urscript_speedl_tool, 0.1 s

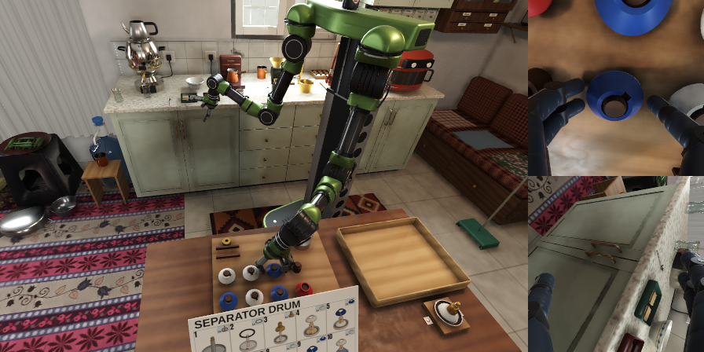R -360 751 1511, -74 62 26, -59 -79 20, 126, tips 0 -75 146, 12 74 147, -12 74 147. L 87 870 534, 0 100 0, -97 0 -23, 64, tips 0 41 145, 12 -40 147, -12 -40 146. Base. Camera 902, 4 64 77, 100 -6 0

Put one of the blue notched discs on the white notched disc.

speedl(in_tool([0.000, 0.000, 0.000, 0.00, 0.00, 0.00]), a=5) # right
rq_move(0) # right
set_thumb([0.000, 0.000, 0.000]) # right
set_index([0.000, 0.000, 0.000]) # right
set_middle([0.000, 0.000, 0.000]) # right
speedl(in_tool([0.008, 0.003, 0.004, -0.04, -0.07, -0.09]), a=5) # left
rq_move(133) # left
set_thumb([0.000, -0.042, 0.000]) # left
set_index([0.000, 0.048, 0.000]) # left
set_middle([0.000, 0.043, 0.000]) # left
set_base([0.000, 0.000, 0.00])
